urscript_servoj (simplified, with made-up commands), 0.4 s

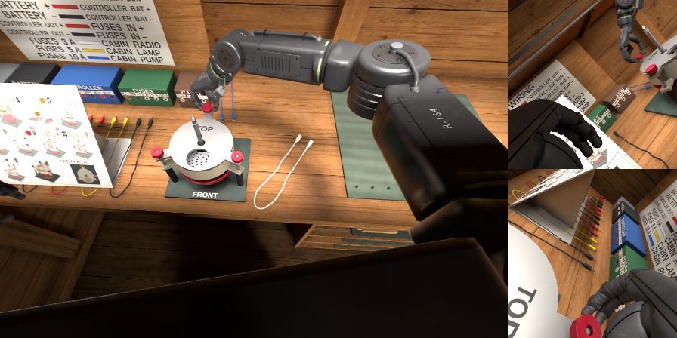R joints 84 13 -97 67 93 -45 -10, 600 52 988, -1 -3 -100, 47 88 -3, 28, tips 10 18 104, 20 60 105, 5 59 105, -8 34 50, -18 34 45. L joints 91 122 -110 117 145 -33 -78, 340 441 1032, 37 -21 -91, -78 45 -42, 32, tips 13 -17 105, 20 -62 105, 5 -61 105, -8 -34 56, -18 -33 50. Torso joints 792. Base. Camera 119 -8 1445, 49 -8 -87, -15 -99 0
right: servoj([1.4684, 0.2303, -1.6861, 1.1696, 1.6298, -0.7904, -0.1784])
right: rq_move(165)
right: set_thumb([0.010, 0.018, 0.104])
right: set_index([0.020, 0.060, 0.105])
right: set_middle([0.005, 0.059, 0.105])
right: set_ring([-0.008, 0.034, 0.050])
right: set_little([-0.018, 0.034, 0.045])
left: servoj([1.5861, 2.1357, -1.9161, 2.0419, 2.5315, -0.5781, -1.3557])
left: rq_move(154)
left: set_thumb([0.013, -0.017, 0.105])
left: set_index([0.020, -0.062, 0.105])
left: set_middle([0.005, -0.061, 0.105])
left: set_ring([-0.008, -0.034, 0.056])
left: set_little([-0.018, -0.033, 0.050])
set_torso([0.792])
set_base([0.000, 0.000, 0.0000])

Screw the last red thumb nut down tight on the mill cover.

right: servoj([1.3921, 0.0653, -1.5073, 0.7312, 1.9957, -1.1477, -1.1441])
right: rq_move(188)
right: set_thumb([0.012, 0.023, 0.104])
right: set_index([0.020, 0.059, 0.105])
right: set_middle([0.005, 0.057, 0.105])
right: set_ring([-0.009, 0.034, 0.055])
right: set_little([-0.018, 0.033, 0.050])
left: servoj([1.5855, 2.1374, -1.9169, 2.0447, 2.5308, -0.5764, -1.3566])
left: set_thumb([0.013, -0.017, 0.104])
